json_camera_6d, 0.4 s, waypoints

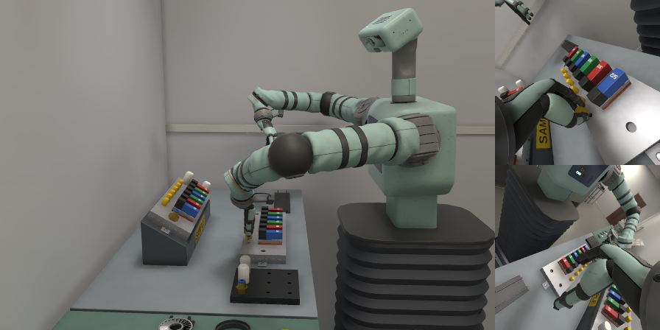R 79 -40 1652, 0 97 23, 22 22 -95, 80, tips 13 -7 104, 18 86 105, 4 86 105. L 5 187 1363, 1 98 22, -8 22 -97, 9, tips 13 -28 104, 18 -50 105, 3 -50 106. Base. Camera 549, 0 -97 -22
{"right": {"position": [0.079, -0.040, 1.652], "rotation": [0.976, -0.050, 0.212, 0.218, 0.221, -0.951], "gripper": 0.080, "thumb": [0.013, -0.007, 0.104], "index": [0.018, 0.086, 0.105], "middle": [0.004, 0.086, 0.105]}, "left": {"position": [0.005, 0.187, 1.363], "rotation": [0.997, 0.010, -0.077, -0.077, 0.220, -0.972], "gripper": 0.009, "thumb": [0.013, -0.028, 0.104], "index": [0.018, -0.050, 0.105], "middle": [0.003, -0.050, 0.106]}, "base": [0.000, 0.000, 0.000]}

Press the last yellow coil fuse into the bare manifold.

{"right": {"position": [0.079, -0.040, 1.652], "rotation": [0.976, -0.051, 0.211, 0.217, 0.222, -0.951], "gripper": 0.080, "thumb": [0.013, -0.007, 0.104], "index": [0.018, 0.086, 0.106], "middle": [0.004, 0.086, 0.105]}, "left": {"position": [0.005, 0.192, 1.364], "rotation": [0.997, 0.028, -0.073, -0.077, 0.235, -0.969], "gripper": 0.000, "thumb": [0.013, -0.041, 0.100], "index": [0.017, -0.044, 0.103], "middle": [0.004, -0.043, 0.103]}, "base": [0.000, 0.000, 0.000]}
